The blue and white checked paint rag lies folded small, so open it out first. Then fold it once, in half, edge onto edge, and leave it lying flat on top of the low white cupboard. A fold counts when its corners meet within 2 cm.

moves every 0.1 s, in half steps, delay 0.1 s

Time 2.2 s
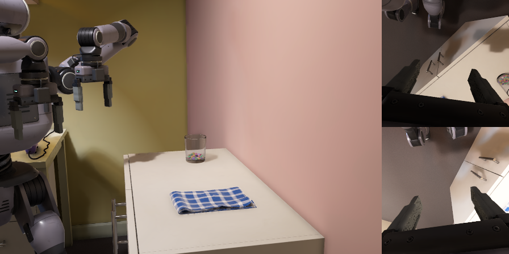C512 R402557491499600500568501573094e352505440 L422549555500600501569500573094e435489625

hold
L502500500
L506496496498494500500
L516492492492486502500
L526486487488478502500
L538482483484470504500
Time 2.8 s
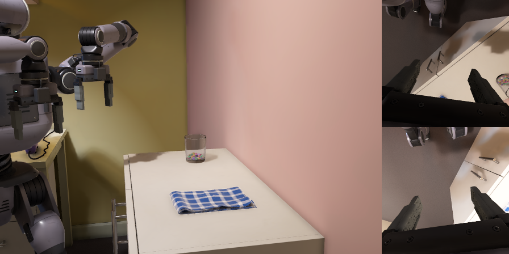C512 R402557491499600500568500573094e352505440 L424548554499600497564503577094e436492627

L550478481480462507500e501534526
L562476482476456509500e503546530
L574474484474448513500e507554528
L584478488472442517500e511564524
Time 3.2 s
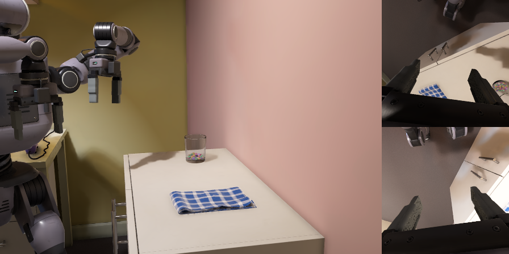C512 R402557491499600500568500573094e352505440 L433544550497599483542517589094e436498631

L594484492473438521500e512572520
L600494495475436525500e516578514
L602508495477434531500e522582501
L604524493479434537500e528586493
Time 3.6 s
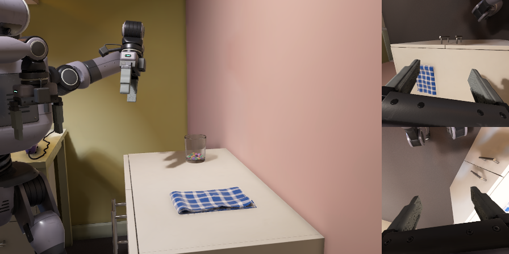C512 R402557491499600500568500573094e352505440 L455541548494591460489540591094e440518635

L604540489483436542500e531588479
L598556480489438544500e537582463
L585572468497442546500e537576451
L573578452503448546500e540568435
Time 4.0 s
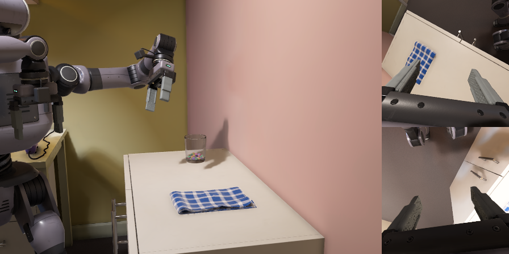C512 R402557491499600500568500573094e352505439 L477550544488583446438536569094e448535628

L563588440511452546500e542560421
L548588431517456540500e540542415
L536584423523460535500e536530409
L526576419529464529500e534514403
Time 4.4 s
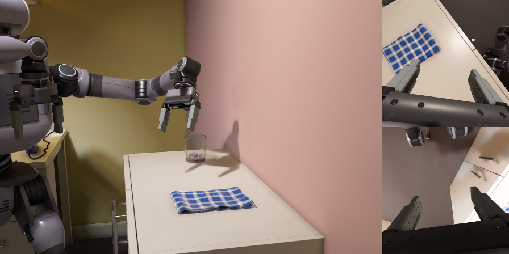C512 R402557491499600500568501573094e352505440 L489569531479583448411506545094e456546609

L520568419533466521500e529504399
L516556426534468513500e524494401
L514542434536470505500e516486406
L517528442536470497500e512476410
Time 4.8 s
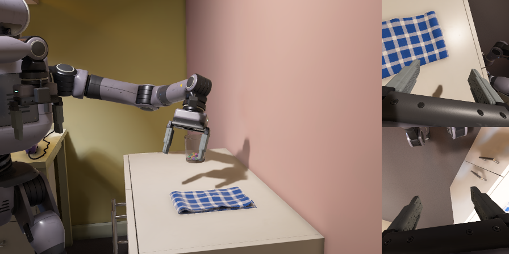C512 R402557491499600500568501573094e352505440 L493582515477591464403484520094e462545588

L519516450534472491500e506468418
L521504461530474487500e502466428
L521496469526476485500e498466438
L521490475522480485500e495468446
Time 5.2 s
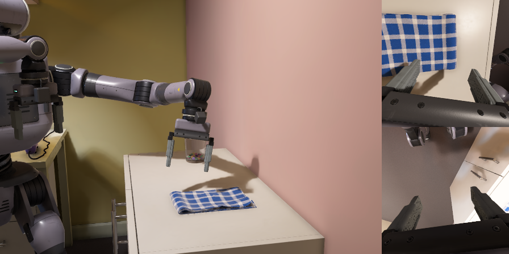C512 R402557491499600500568501573094e352505440 L497585505489598484401488496094e462538571

L520484482518482486500e495470454
L518484488514484486500
L514486492510488488500
L510490494506494492500
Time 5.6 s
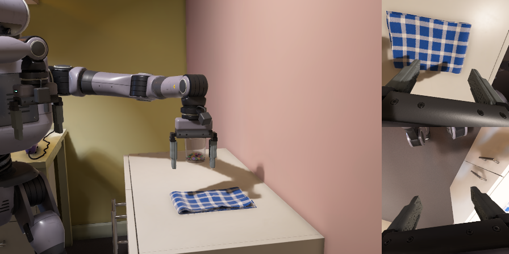C512 R402557491499600500568501573094e352505440 L501582501500600496402500482094e461533563

L504496496504498496500
hold
hold
hold
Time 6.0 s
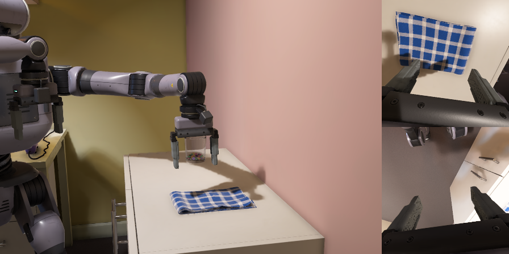C512 R402557491499600500568501573094e352505440 L502581500503600498402503481094e461532562

L506514500496500500500
L514532498490500500500
L524552495486498500500
L532564495484498500500
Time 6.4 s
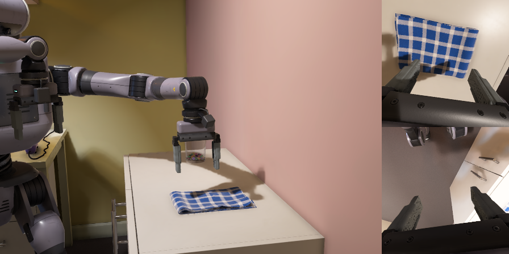C512 R402557491499600500568501573094e352505440 L505587500503600492402501480094e461535563

L530564493484498498500
L524556495486500498500
L512544498
L504532498
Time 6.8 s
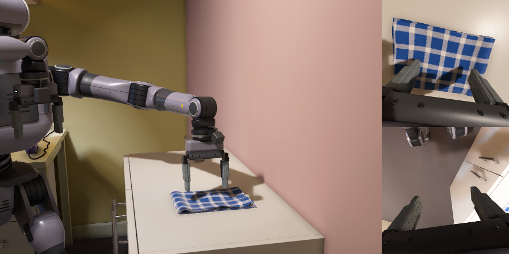C512 R402557491499600500568501573094e352505440 L510599499503599483402500480094e460541562

L500518498
hold
hold
hold
L502502500
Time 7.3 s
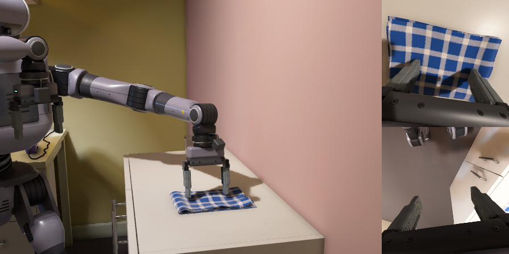C512 R402557491499600500568501573094e352505440 L510602499503599483402500480094e460542562

L502506500
L500508498
L500508498
L500508498
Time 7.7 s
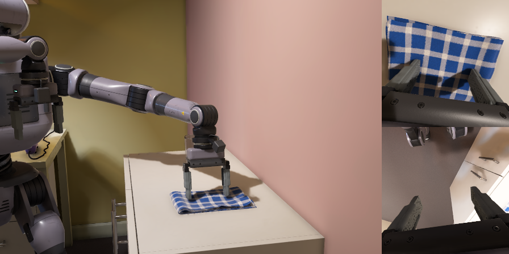C512 R402557491499600500568501573094e352505440 L510603499503599483402500480094e459543561

L500510498
L500510498
L500510498
L500512498
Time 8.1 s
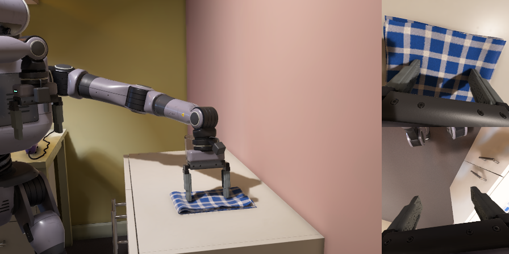C512 R402557491499600500568500573094e352505440 L510604498503599483402500480094e459543560

hold
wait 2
L498510498500504500500
L492510498500510500500
L486508498500518498500
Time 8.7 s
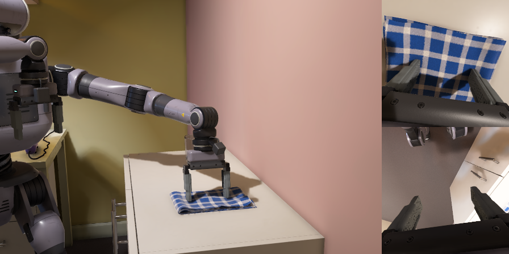C512 R402557491499600500568501573094e352505440 L510604498503599483402500481094e459543560

L480508499502526498500
L478510499504532498500
L476510497506536498500
L474510499506538498500
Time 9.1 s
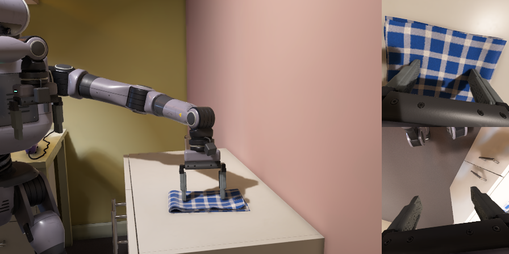C512 R402557491499600500568500573094e352505440 L506604497501599484400501501094e459543562

L474510497504538496500
L476510499504538496500
L474510499506538496500
L474510499506538496500
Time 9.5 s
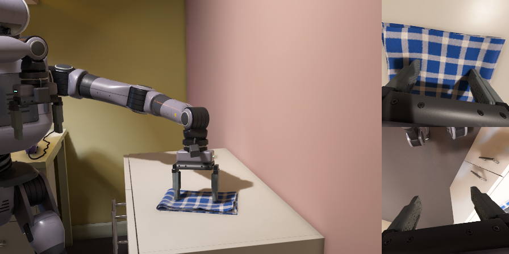C512 R402557491499600500568500573094e352505440 L501604497499599486403502525094e460543562

L476510499504536496500
L476510499504538496500
L476508499504538496500
L476508499504538496500
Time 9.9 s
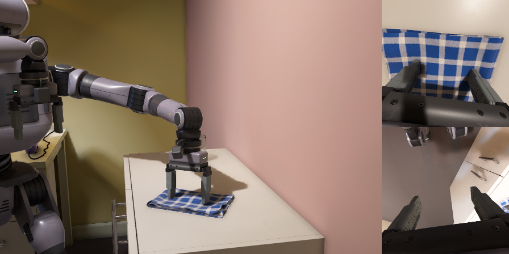C512 R402557491499600500568501573094e352505440 L495604496498599490415503553094e460543563

L476508499504536496500
L476508499504538496500
L476508499502538498500
L476508499502536498500
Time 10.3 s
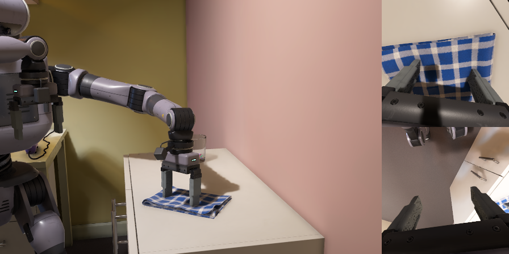C512 R402557491499600500568501573094e352505440 L491604495498600493430503571094e460543563

L476508499504536498500
L476508497504538496500
L476508497502538496500
L476506497502536498500
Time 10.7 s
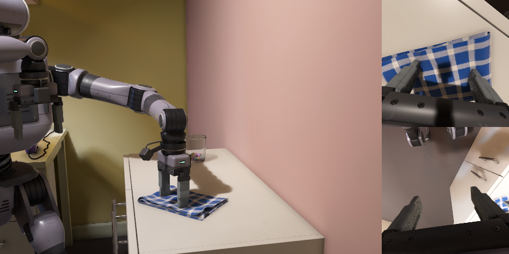C512 R402557491499600500568501573094e352505440 L485604494498600497455502589094e460543563

L478508499504534498500
L480506497502530498500
L484506498502522498500
L490508500502514500500
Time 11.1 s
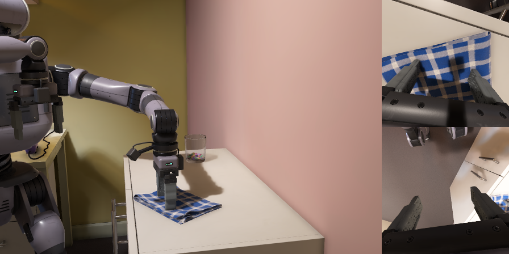C512 R402557491499600500568501573094e352505440 L481604494500600499474501597094e460543563

hold
L498506500500502500500
hold
hold
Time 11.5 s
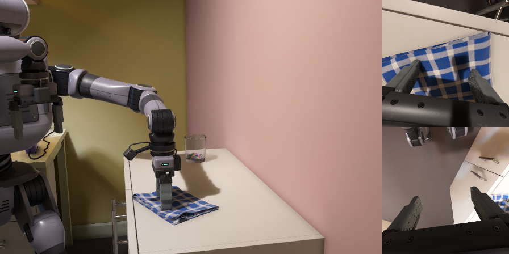C512 R402557491499600500568501573094e352505440 L480604493500600499480501598094e460543563

L498484500
L498468496
L497452472498500498500
L497446444496500496500
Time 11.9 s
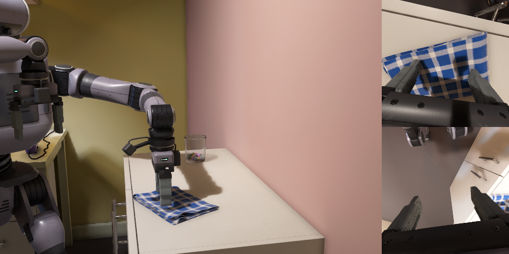C512 R402557491499600500568501573094e352505440 L480598491500600499480501598094e460540561

L496448420492502492500
L496462416492500492500
L498476432494500494500
L499484450494500494500
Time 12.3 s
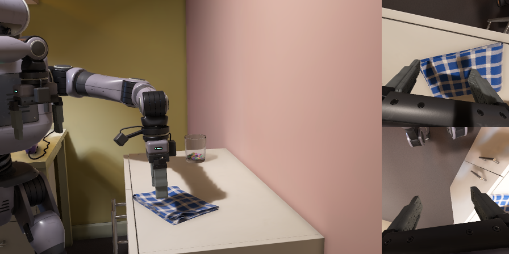C512 R402557491499600500568501573094e352505440 L479590475505600494481507598094e455536547

L499492476
hold
hold
hold
hold
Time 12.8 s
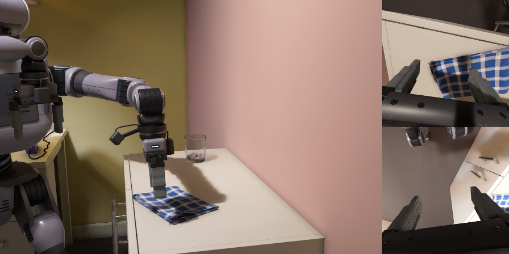C512 R402557491499600500568501573094e352505440 L479589472507599492481509598094e454535545

L508506518502490502500
L517514538502478504500
L525522559504464508500
L530526575506454510500
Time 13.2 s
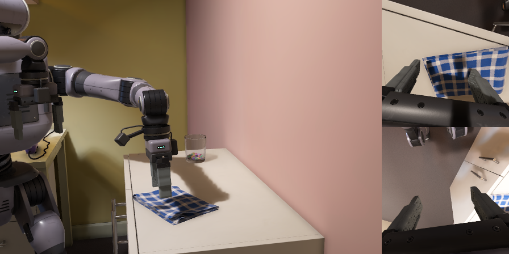C512 R402557491499600500568501573094e352505440 L482591479505600495466506594094e456537550

L528528571506454510500
L521528555506460508500
L513526536504476504500
L509526522
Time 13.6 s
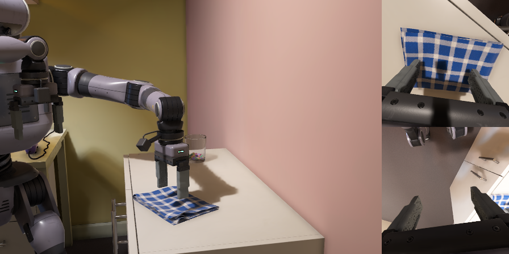C512 R402557491499600500568500573094e352505439 L487597491500600500441500581094e459539558

L504528510
L502530504
L500530500
L500526500
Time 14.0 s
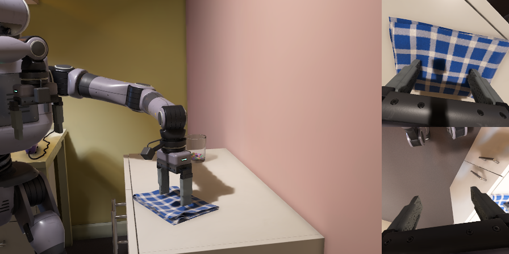C512 R402557491499600500568501573094e352505440 L488602493500600500441500581094e459541559

L500516500
hold
hold
hold
L498506498500504500500
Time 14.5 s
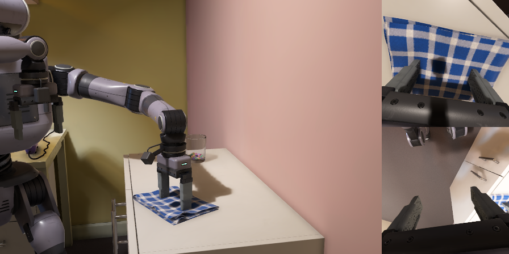C512 R402557491499600500568501573094e352505440 L488604493500600500441500581094e458543559

L496506498500508500500
L490506498500516500500
L486508498500526500500
L482508498500532500500
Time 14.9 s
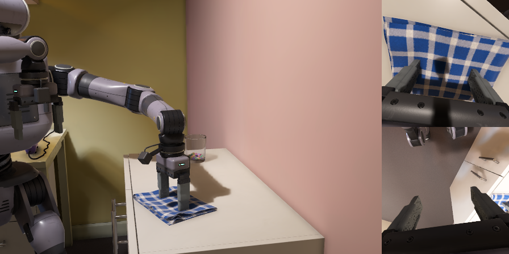C512 R402557491499600500568501573094e352505440 L486604492500600500451500587094e459543559

L480508501500534500500
L480508501500534502500
L480508501500534502500
L482510498500528500500
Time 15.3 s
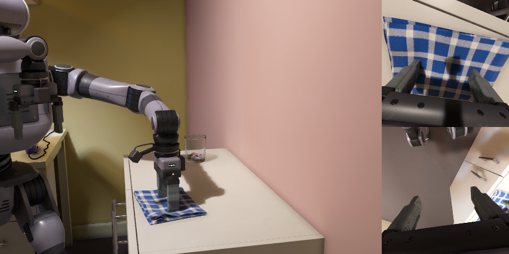C512 R402557491499600500568501573094e352505440 L482604492500600500473500596094e459543560

L486508500500520500500
L492508500500514502500
hold
hold
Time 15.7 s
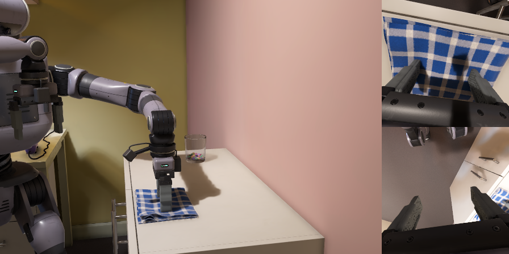C512 R402557491499600500568500573094e352505440 L481604492500600500483500599094e459543561

hold
L498486500500500500500
L498470498
L497452476496500496500
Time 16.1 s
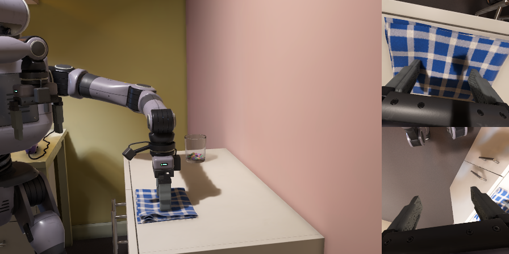C512 R402557491499600500568501573094e352505440 L480602492500600500483500599094e459542561

L495444450494498494500
L496448426490498492500
L498460420490496492500
L498474434492498494500
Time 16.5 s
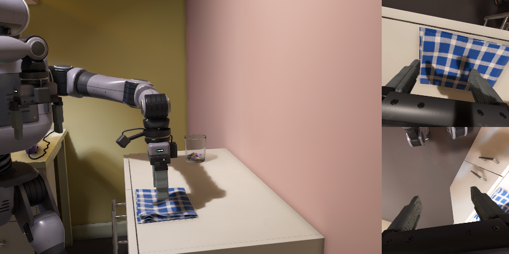C512 R402557491499600500568501573094e352505440 L480591478505600494481507598094e456537551

L497482454494498496500
L499492478
hold
L500500500
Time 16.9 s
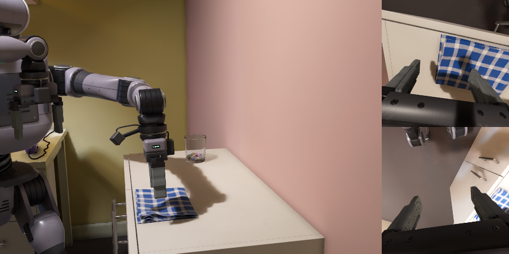C512 R402557491499600500568501573094e352505440 L479589472506599491481510598094e454535546

hold
L502504500502500498460
L514518500508500486460
L526530497515498476460
L528536497515498476500
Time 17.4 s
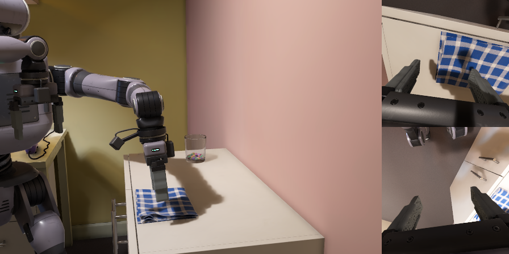C512 R402557491499600500568501573094e352505440 L482592472516599497481506598079e452536542

L520536497512500482466
L512536502508500490500
L506534500
L502530500500500498500
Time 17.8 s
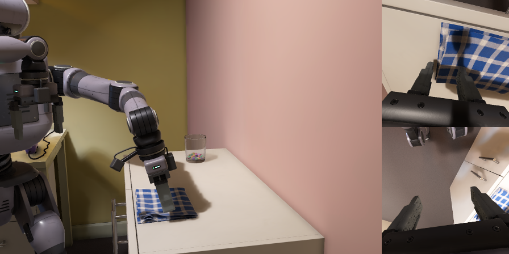C512 R402557491499600500568501573094e352505440 L485600472524597503481501598045e448539538

L500526500
L500516500
L500506500
hold
